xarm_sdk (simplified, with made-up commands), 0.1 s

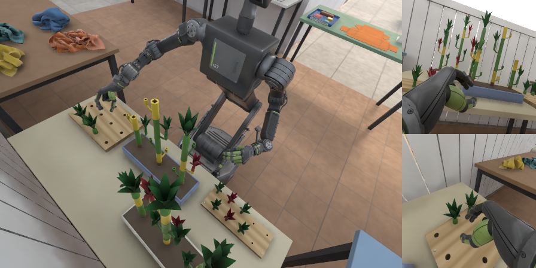R 517 -366 125, 44 26 -86, 52 -85 0, 38, tips 15 20 125, 24 73 125, 6 73 125, -10 40 66, -21 39 59. L 268 213 74, 57 -74 -35, -76 -32 -56, 28, tips 14 -25 125, 24 -68 125, 6 -69 125, -10 -41 66, -21 -40 59. Base. Camera 801 367 872, -53 -31 -79, -64 76 13
right.set_servo_cartesian([516.9, -365.8, 124.8, 179.9, -30.8, 31.3])
right.set_gripper_position(334)
right.move_thumb(15.1, 20.2, 124.7)
right.move_index(23.7, 72.9, 125.2)
right.move_middle(6.4, 72.9, 125.3)
right.move_ring(-10.0, 40.3, 66.1)
right.move_little(-21.1, 39.3, 59.2)
left.set_servo_cartesian([268.4, 212.9, 74.1, -121.8, -48.7, -117.6])
left.set_gripper_position(250)
left.move_thumb(14.5, -25.1, 124.6)
left.move_index(24.1, -68.1, 124.9)
left.move_middle(6.1, -68.6, 125.2)
left.move_ring(-9.8, -40.6, 66.3)
left.move_little(-21.5, -39.5, 59.3)
base.move(0.0, 0.0, 0.0)

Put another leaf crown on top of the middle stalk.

right.set_servo_cartesian([517.8, -410.6, 88.6, 180.0, -36.8, 16.7])
right.set_gripper_position(335)
right.move_thumb(15.1, 19.9, 124.6)
right.move_index(23.3, 72.8, 125.5)
right.move_ring(-10.0, 40.4, 65.4)
right.move_little(-20.8, 39.4, 59.4)
left.set_servo_cartesian([268.5, 212.9, 74.1, -121.8, -48.8, -117.6])
left.set_gripper_position(251)
left.move_thumb(14.5, -24.6, 124.2)
left.move_index(24.1, -68.5, 124.9)
left.move_middle(6.2, -69.4, 125.2)
left.move_ring(-9.8, -40.6, 65.9)
left.move_little(-21.3, -39.5, 59.0)
base.move(0.1, -0.1, 0.0)
